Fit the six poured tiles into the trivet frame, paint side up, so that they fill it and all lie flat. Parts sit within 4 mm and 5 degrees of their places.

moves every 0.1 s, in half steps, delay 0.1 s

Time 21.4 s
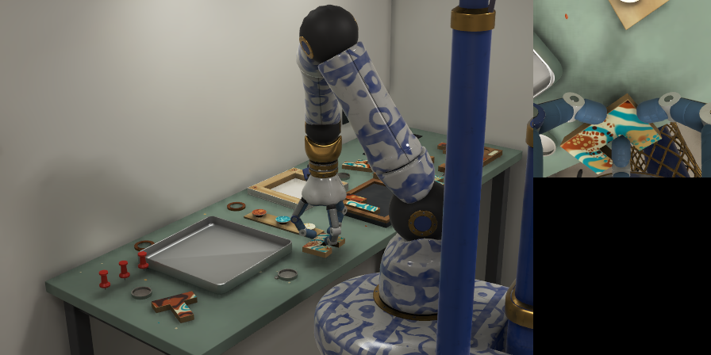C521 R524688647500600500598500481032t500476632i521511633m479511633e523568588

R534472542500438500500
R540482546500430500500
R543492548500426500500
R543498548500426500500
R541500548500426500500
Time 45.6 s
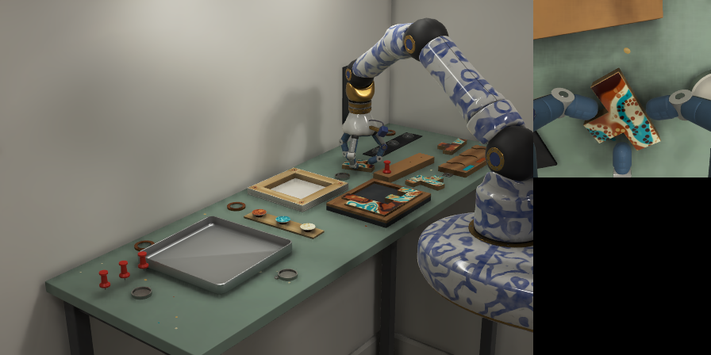C521 R556695771500600500400500491048t500468633i527516633m472516632e584598703

hold
hold
Rt500502500i498499500m502499500
Rt500508500i493496500m507496500
Rt500511500i489494500m510494500
Rt500507500m509494500
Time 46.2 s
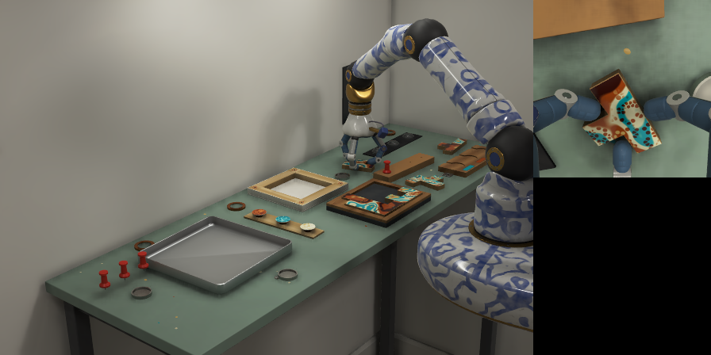C521 R556696771500600500400500491040t500472633i524514633m476514632e584598703

Rt500500499i500500499m504498500
Rt500501499i497498498m501500499
Rt500503498i494496496m504499497
hold
Rm505499498
hold
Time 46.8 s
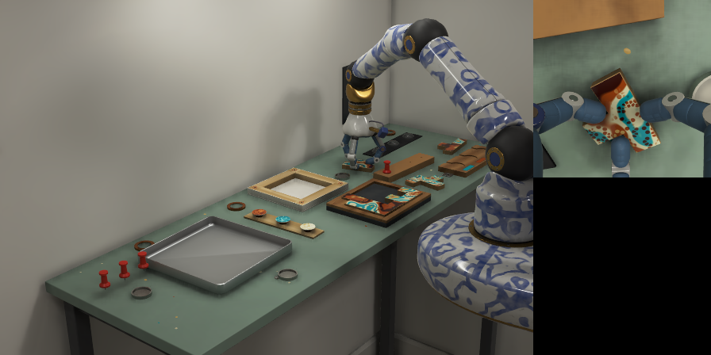C521 R556696771499600500400499491033t500475633i522513633m479510633e584598703

R500498500
R500492500
R500484500
R500478500
R500476500
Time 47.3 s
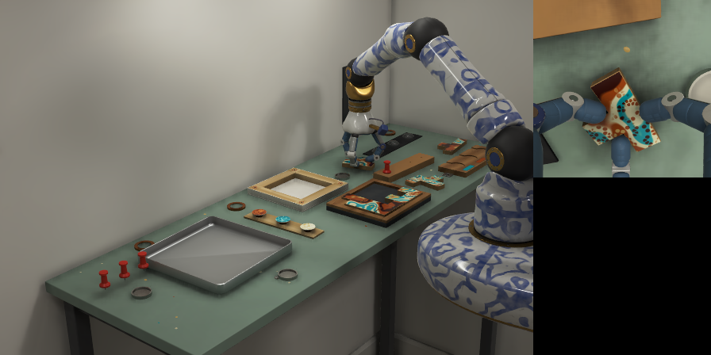C521 R556693771499600500400499491033t500475633i522513633m479510633e584597703

R500484500
hold
hold
R502486494500508500500
R503472484500518500500
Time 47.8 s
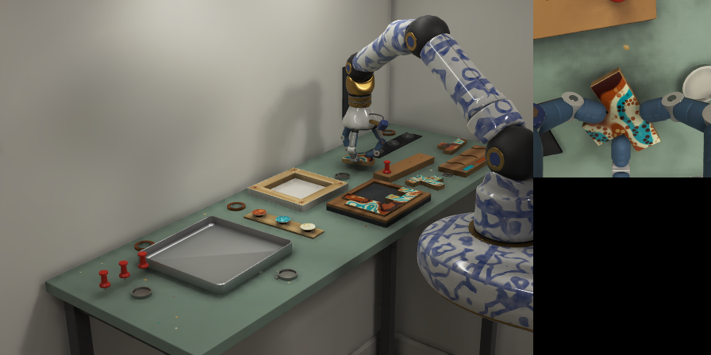C521 R556691771500600500400500492033t500475633i522513633m480510633e585596702

R502466470498532500500
R502466458498546500500
R505474446498560500500
R507482438498568500500
R506490434498572502500e491460445
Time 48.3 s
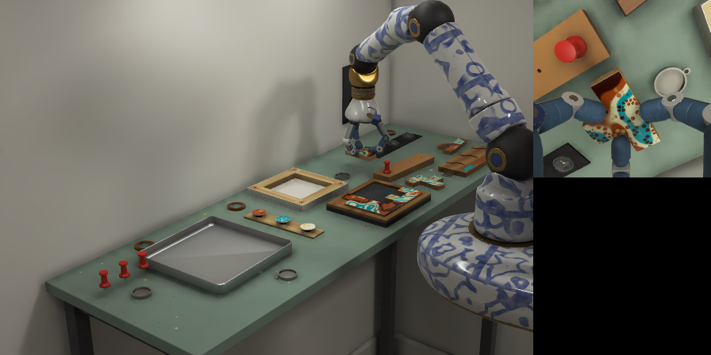C521 R557683760499600500406499534033t500475633i523513633m480510633e585587694

R506498434498572502500
R506500434498572502500
R506498436500572502500
R506498436500572500500t500503498i493498497m503499498
R506500434500572500500
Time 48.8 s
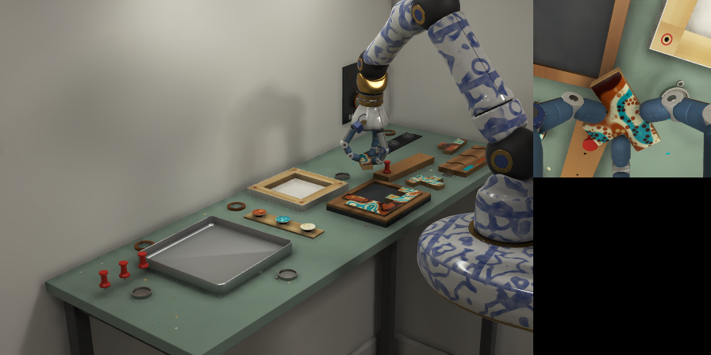C521 R558682742496600501450497587033t500475633i523513633m480510633e584576678

R505508438500568502500
R505518442500564502500
R505522450500556500500
R504522460500542500500
R501518476500526500500
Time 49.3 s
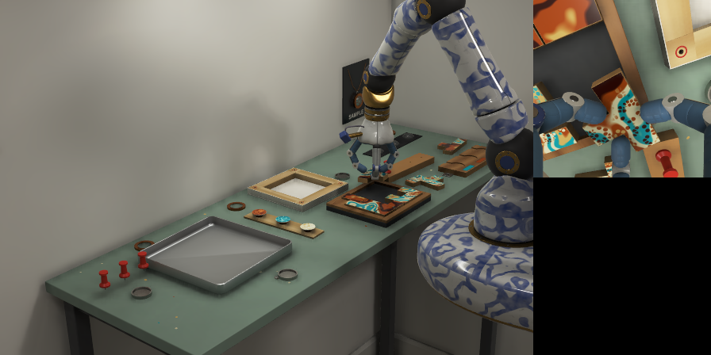C521 R559686726496600504508496600033t500476632i522514633m479511633e583571667

R501512488500516500500
R500506494
hold
hold
hold
R496500500504498502500
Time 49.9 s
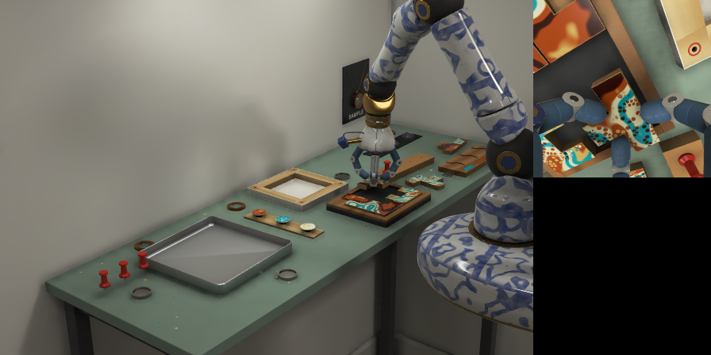C521 R560689724496600505518496598033t500476632i522514633m479511633e582571665

R492502500508496504500
R494504500i494496498
R498506500
R500512500
R500514500
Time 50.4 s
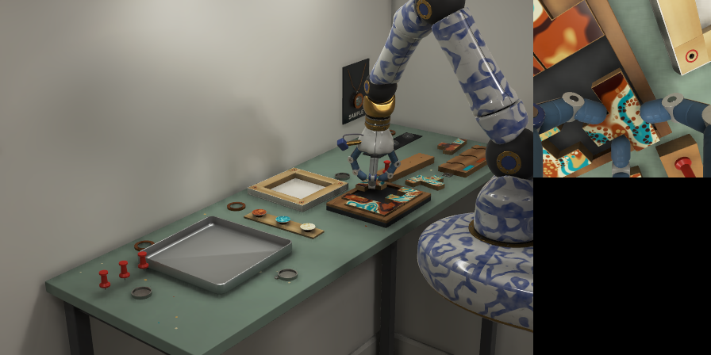C521 R558690724494600508517493598033t500476632i522514634m479511633e583570664

R500512502
R500508504
R500506504502500500500
hold
hold
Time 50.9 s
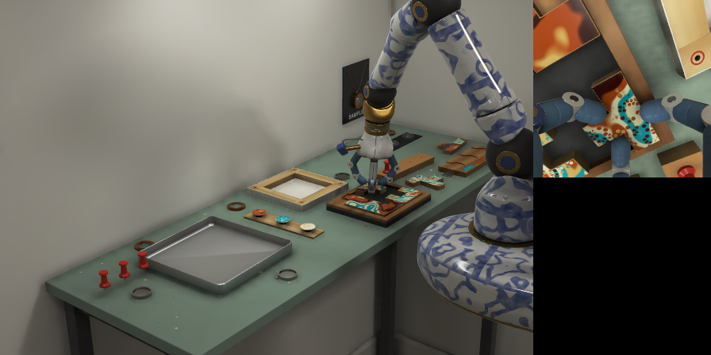C521 R558693724494599508517493598033t500476632i522514634m479511633e581572666

Rt500502499i496497497m503500499
Rt500501500i499499499m501500500
Rt500499500i501500500m499500500
Rt500498500i501501500m499501500
Rt500497500i502501500m498501500
Rt500495500i504502500m496503500
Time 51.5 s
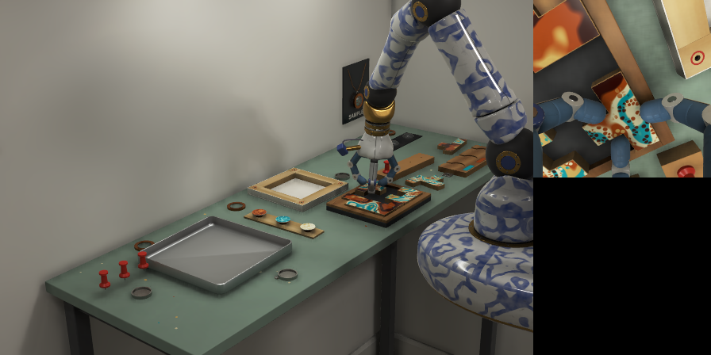C521 R558693724494599509517492598034t500475632i522514634m479511633e581572666

R500500500t500494500i506503499m494504500
Ri504502499m495504500
hold
hold
hold
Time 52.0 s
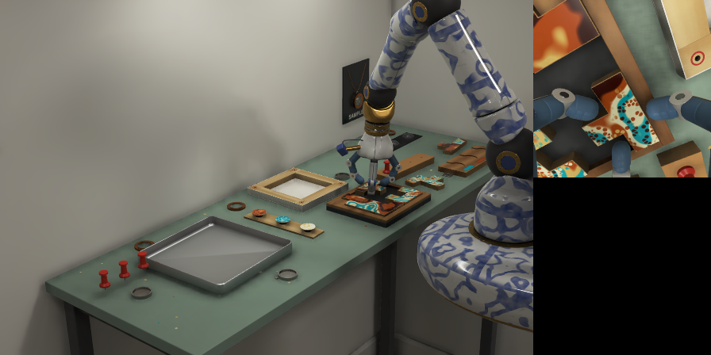C521 R558693724494599509517492598048t500468632i527517633m472515633e581572666

hold
R500490500i500499500
R502480500
R508470502498494500500
R514464507498486500500
R527464512498472500500
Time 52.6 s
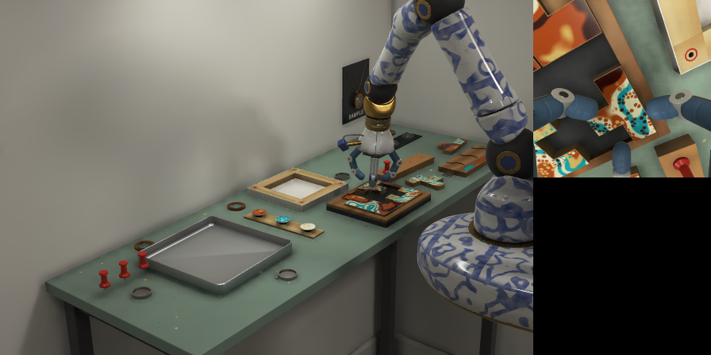C521 R559689724494599508515493599048t500468632i528516633m472515633e583570665

R541468516498460498500
R553480521498448496500
R559494523496440496500
R563500525496438496500
R563500525498438496500
